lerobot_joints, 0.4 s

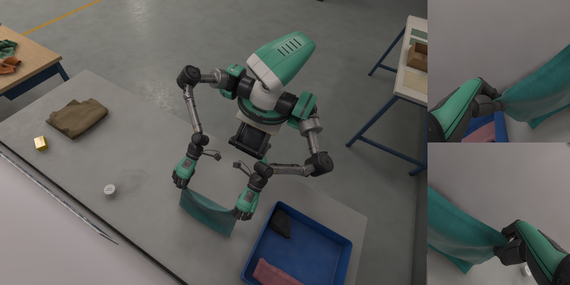R joints 129 28 -123 86 69 -49 72, 677 -106 243, 26 0 -97, 97 0 26, 0, tips 16 44 122, 21 58 125, 4 56 124, -13 54 122, -27 56 110. L joints 85 37 -61 90 41 -74 47, 673 153 252, 27 0 -96, -96 -1 -27, 0, tips 17 -42 126, 23 -56 127, 4 -47 126, -13 -46 121, -28 -49 110. Torso joints 241. Base. Camera 978 168 1161, -51 -25 -82, -50 86 5
{"right_j1.pos": 128.6, "right_j2.pos": 28.4, "right_j3.pos": -122.6, "right_j4.pos": 86.5, "right_j5.pos": 68.6, "right_j6.pos": -48.5, "right_j7.pos": 71.8, "right_grip.pos": 0, "right_thumb_x.pos": 16.4, "right_thumb_y.pos": 44.1, "right_thumb_z.pos": 121.9, "right_index_x.pos": 20.9, "right_index_y.pos": 58.5, "right_index_z.pos": 124.6, "right_middle_x.pos": 4.3, "right_middle_y.pos": 56.1, "right_middle_z.pos": 124.4, "right_ring_x.pos": -12.6, "right_ring_y.pos": 54.0, "right_ring_z.pos": 121.7, "right_little_x.pos": -27.2, "right_little_y.pos": 56.0, "right_little_z.pos": 109.5, "left_j1.pos": 85.0, "left_j2.pos": 37.2, "left_j3.pos": -61.1, "left_j4.pos": 89.9, "left_j5.pos": 40.9, "left_j6.pos": -74.1, "left_j7.pos": 47.0, "left_grip.pos": 0, "left_thumb_x.pos": 17.0, "left_thumb_y.pos": -42.3, "left_thumb_z.pos": 125.8, "left_index_x.pos": 23.0, "left_index_y.pos": -55.5, "left_index_z.pos": 127.1, "left_middle_x.pos": 4.4, "left_middle_y.pos": -47.2, "left_middle_z.pos": 125.6, "left_ring_x.pos": -12.9, "left_ring_y.pos": -46.5, "left_ring_z.pos": 121.1, "left_little_x.pos": -27.6, "left_little_y.pos": -49.3, "left_little_z.pos": 109.6, "t1.pos": 240.8, "forward.pos": 0.0, "left.pos": 0.0, "turn_left.pos": 0.0}

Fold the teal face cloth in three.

{"right_j1.pos": 128.9, "right_j2.pos": 29.0, "right_j3.pos": -122.8, "right_j4.pos": 88.0, "right_j5.pos": 67.7, "right_j6.pos": -48.8, "right_j7.pos": 72.9, "right_grip.pos": 0, "right_thumb_x.pos": 17.6, "right_thumb_y.pos": 56.1, "right_thumb_z.pos": 116.8, "right_index_x.pos": 20.4, "right_index_y.pos": 50.0, "right_index_z.pos": 121.7, "right_middle_x.pos": 4.5, "right_middle_y.pos": 52.9, "right_middle_z.pos": 122.8, "right_ring_x.pos": -12.6, "right_ring_y.pos": 53.9, "right_ring_z.pos": 121.8, "right_little_x.pos": -27.3, "right_little_y.pos": 56.7, "right_little_z.pos": 109.5, "left_j1.pos": 84.4, "left_j2.pos": 38.0, "left_j3.pos": -61.1, "left_j4.pos": 91.6, "left_j5.pos": 40.7, "left_j6.pos": -74.5, "left_j7.pos": 47.8, "left_grip.pos": 0, "left_thumb_x.pos": 17.2, "left_thumb_y.pos": -68.5, "left_thumb_z.pos": 116.0, "left_index_x.pos": 20.2, "left_index_y.pos": -37.5, "left_index_z.pos": 120.0, "left_middle_x.pos": 4.1, "left_middle_y.pos": -41.3, "left_middle_z.pos": 122.4, "left_ring_x.pos": -12.9, "left_ring_y.pos": -46.4, "left_ring_z.pos": 121.1, "left_little_x.pos": -27.6, "left_little_y.pos": -49.2, "left_little_z.pos": 109.6, "t1.pos": 240.8, "forward.pos": 0.0, "left.pos": -0.2, "turn_left.pos": 0.0}
